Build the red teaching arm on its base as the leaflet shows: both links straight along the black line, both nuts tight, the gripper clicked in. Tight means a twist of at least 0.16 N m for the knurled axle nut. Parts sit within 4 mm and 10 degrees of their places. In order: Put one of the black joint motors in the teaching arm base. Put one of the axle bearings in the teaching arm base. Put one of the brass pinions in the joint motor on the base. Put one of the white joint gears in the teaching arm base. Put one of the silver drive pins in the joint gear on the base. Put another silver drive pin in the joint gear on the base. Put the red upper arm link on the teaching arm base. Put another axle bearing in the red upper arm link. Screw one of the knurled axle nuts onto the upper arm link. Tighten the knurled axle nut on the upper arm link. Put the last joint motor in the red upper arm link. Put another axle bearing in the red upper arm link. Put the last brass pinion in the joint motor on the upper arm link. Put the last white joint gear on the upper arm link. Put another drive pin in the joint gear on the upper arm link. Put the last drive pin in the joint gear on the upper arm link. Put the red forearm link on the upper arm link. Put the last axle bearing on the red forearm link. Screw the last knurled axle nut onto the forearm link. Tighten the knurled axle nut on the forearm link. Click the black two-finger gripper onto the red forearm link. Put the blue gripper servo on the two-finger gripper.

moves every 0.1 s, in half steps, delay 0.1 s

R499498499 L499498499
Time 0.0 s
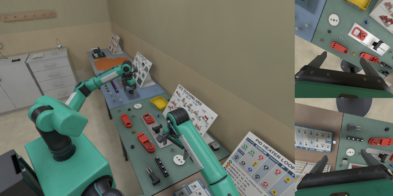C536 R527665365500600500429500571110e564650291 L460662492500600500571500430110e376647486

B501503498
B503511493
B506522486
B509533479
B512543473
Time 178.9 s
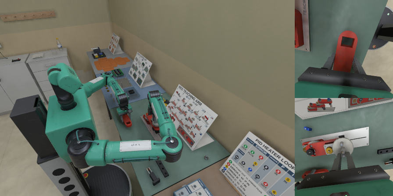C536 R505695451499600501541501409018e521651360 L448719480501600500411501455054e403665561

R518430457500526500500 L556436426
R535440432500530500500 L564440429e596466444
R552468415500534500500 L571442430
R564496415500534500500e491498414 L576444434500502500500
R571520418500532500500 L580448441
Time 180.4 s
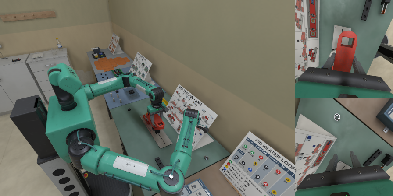C536 R556700407500600502461501408041e515654323 L509685441499600500410500457054e456645515

R589548467500532497500e508516526 L517510499
R582548475499532499500e510512536
R574544481499532499500
R559538486500532497500
R542532489500530497500
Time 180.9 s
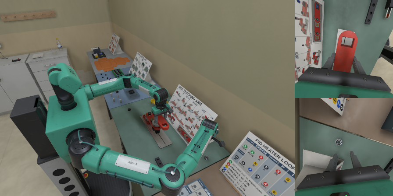C536 R579713399499600502436501423041e517658329 L514686440500600500410500457054e457646513

R524524495500522497500 L497498500
R511516499500516497500
hold
R497500503
R496498502500500500500
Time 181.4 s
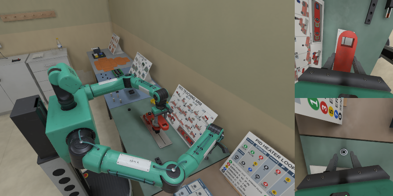C536 R586720397501600502423502436041e517661333 L514687440500600500410500457054e457646513

hold
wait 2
R497496503 L497496503
R496496504 L496496504
hold
R496496502
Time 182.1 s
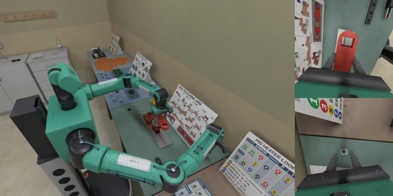C536 R586720397501600502423502436041e517661333 L514686441500600500410500457054e457646513

hold
hold
L497500500
L497504500499502501500
L497506500
L497508500
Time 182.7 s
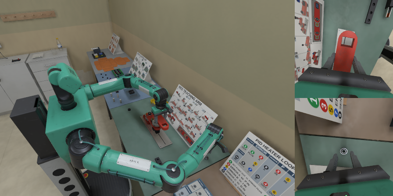C536 R586720397501600502423502436041e517661333 L514687441500600500410500457054e457646513

L497508500
L497510500
L497510500
L497508500
L499506501
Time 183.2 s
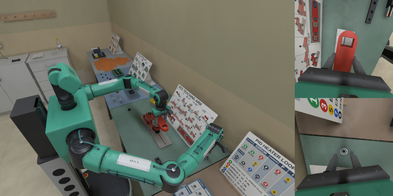C536 R586720397501600502423502436041e517661333 L514690440499600500409499458054e457648513

L499504501
L496504502
L496504502
L497508500
L497510500
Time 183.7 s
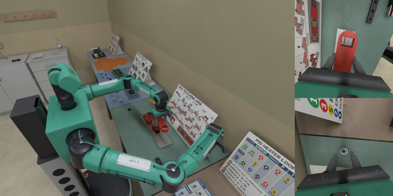C536 R586720397501600502423502436041e517661333 L514692440500600500409500458054e457649513

L497510500
L496508502
L496510502
L497510500
L497510500
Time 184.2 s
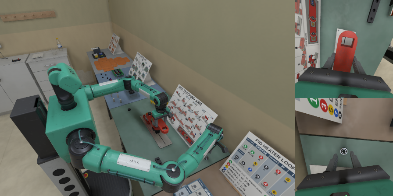C536 R586720397501600502423502436041e517661333 L514695440500600500409500458054e457651513

L497510500
L496510502
L496510502
L497508500
L497504500
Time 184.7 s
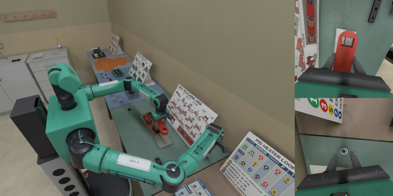C536 R586720397501600502423502436041e517661333 L514698440500600500409500458054e457653513

hold
hold
L499498501500500500500
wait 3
R499508501 L497498500500500500514
R499520501 L497498500500500500509
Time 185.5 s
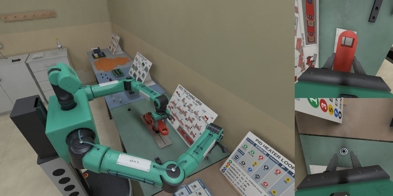C536 R586720397501600502423502436041e517661333 L515698440499600501409500458054e457653513

R497528500499502501500
R497526500
R497522500
R497516500
R497508500
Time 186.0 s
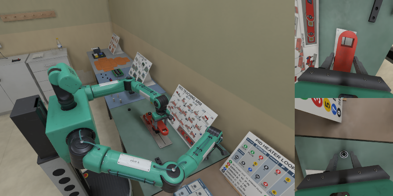C536 R586726397500600501422501437041e517664334 L515698440499600501409499458063e457653513

hold
hold
R497496500500500497460
hold
R497496500500500500500
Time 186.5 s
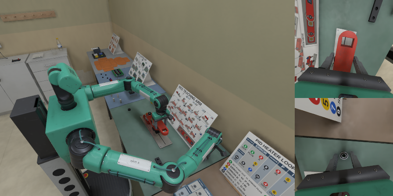C536 R586728397500600501422501437041e517665334 L515698440499600501409499458063e457653513

hold
hold
hold
R496480502 L496484502
R493462505 L494466503499498499500
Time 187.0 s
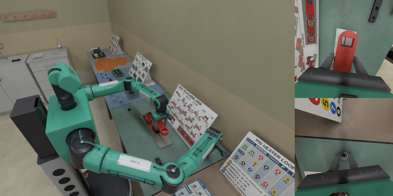C536 R586727397500600501422501437027e517665334 L515698440499600501409499458063e457653513

R484442512 L489446512499490499500
R471430520 L479436524500480500476
R459422530e503466497 L463440547500472500500
R450422538 L447452568500466500500
R440426546 L438470581500464500500e449486581
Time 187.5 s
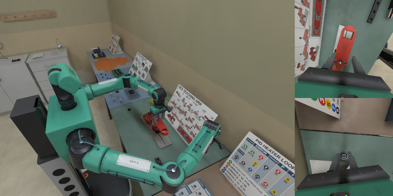C536 R581713401501600502422501437027e517659332 L511686445500600500415500447043e455647518

R435430549 L435484584500464500500e440462581
R432436549 L433496583499464501500e432472584
R430440550 L432504584499462501500e430490577
R428444556 L432510584499462501500e426510576
R424452558 L432518584501464501500e424514569
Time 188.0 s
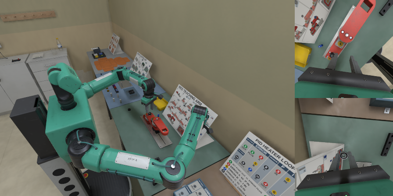C536 R565696413501600502422501437027e518652332 L494682466500600500437500422039e438642539

R424454558 L435522581501464501500
R422460556 L436526580500464503500
R421462558500500500500 L436528580499464501500
R420468559 L436534580500464500500
R418474561e507484549 L439538577500464500500
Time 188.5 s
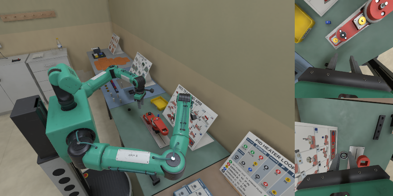C536 R545685428500600501422501437027e519648340 L478689487499600499466499406039e416646556

R418478561 L440540575500464500500
R417486560 L440544572501464501500
R417494560 L441550571501464501500
R422502556 L444552571500464500500
R428508553 L446554569500464500500
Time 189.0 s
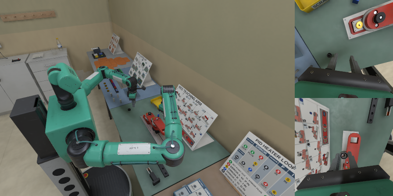C536 R523681444500600501422501437027e521646353 L462700506500600499498499400039e391652566

R441516541 L449556562500464500500
R458520529 L455556553501464501500
R475522515e500508518 L465550541501466501500
R488518505 L476540527501470499500
L487528515501476499500
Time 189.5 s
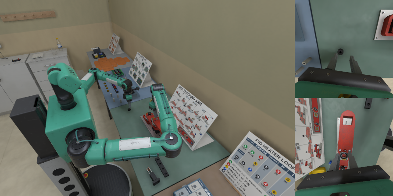C536 R510685454500600501422500437027e520648363 L450715522499600499530499405039e370656568

R497502497 L492520506500484500500
L497510503500492500500
hold
hold
L498496496
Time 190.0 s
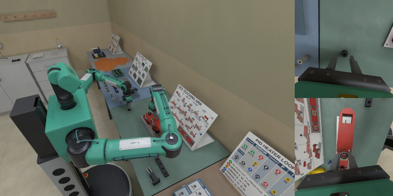C536 R509687454499600501422500437027e520648363 L448720525500600499542499409039e366657568

hold
hold
R501500496 L501498496
R501500493 L503498494
hold
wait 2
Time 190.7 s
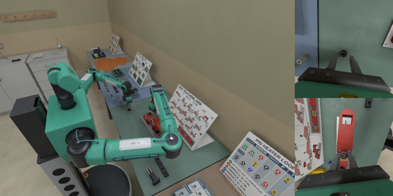C536 R510687453499600501422500437027e520648362 L448720524500600499542499409039e367658568

hold
R497498497
hold
R497502497
R498504496
R498508496
R500508497
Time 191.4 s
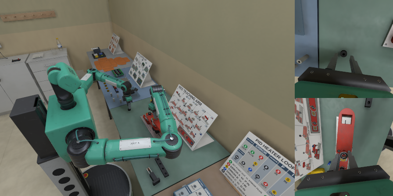C536 R509688453499600501422500437027e520649362 L448720524500600499542499409039e367658568

R500510497
R500510497
R497510497
R497508497
R499506499
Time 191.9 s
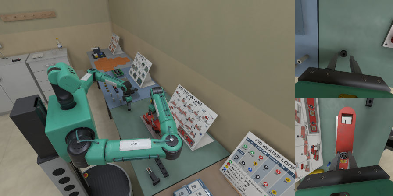C536 R509691453500600501422500437027e520650362 L448720524500600499542499409039e367658568

R500504497
R500504497
R500508497
R499510499
hold
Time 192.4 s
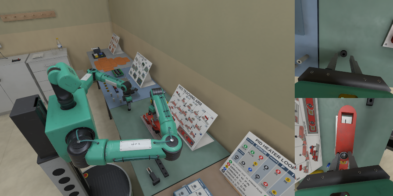C536 R509693453499600501422500437027e520652362 L448720524500600499542499409039e367658568

R500502497
hold
hold
R500498497
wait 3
R499498499500500500514 L497508497
R499498499500500500509 L497520497501498501500
L497528497
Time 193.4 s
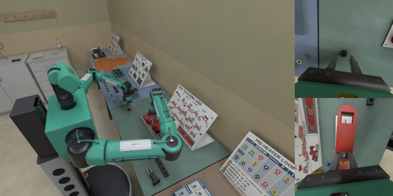C536 R509693453499600501422500437028e520652362 L448721524500600499542499409039e367658568

L499526499
L499522499
L498516496
L500508497
hold
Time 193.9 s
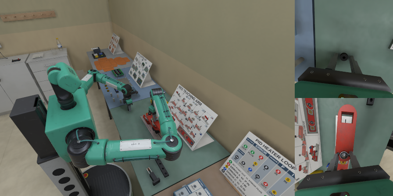C536 R509693453499600501422500437036e520652362 L448727524499600500543500409039e367660568

hold
L497498497501500499461
hold
hold
hold
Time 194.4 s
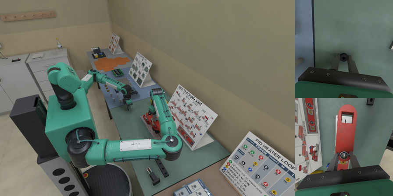C536 R509693453499600501422500437036e520652362 L448728524500600500542500409025e367660568

R500500497
hold
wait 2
R498482496500502500500 L503482494500490500500
R498468490 L509466487500480500500
R496458469501504499500 L523454472500472500500
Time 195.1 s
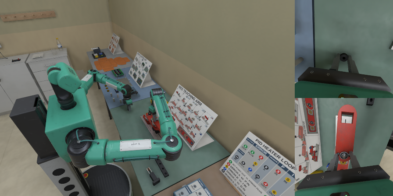C536 R509692453499600501422500437036e520652362 L448727524500600500545500411025e367660568

R496462442500504500521 L535450456500468500500
R496476415 L546448440500468500500
R493492400500502500500 L557448430500468500500e597490488
R491508390500504500500 L561450426500468500500
R491516390 L560450425500468500500
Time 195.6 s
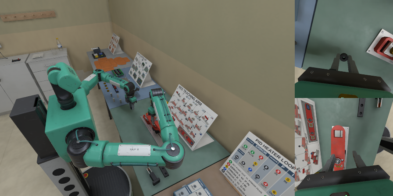C536 R509685438500600501421501439057e520649347 L458715512500600500567500426025e383659567

R492522393e476510392 L557452425500468500500
R492526396500502500500 L560454425500468500500
R492528396500504500500 L561454426499468499500
R490530394499504501500 L560456425500468500500
R492532396 L560456425501466499500e591480450
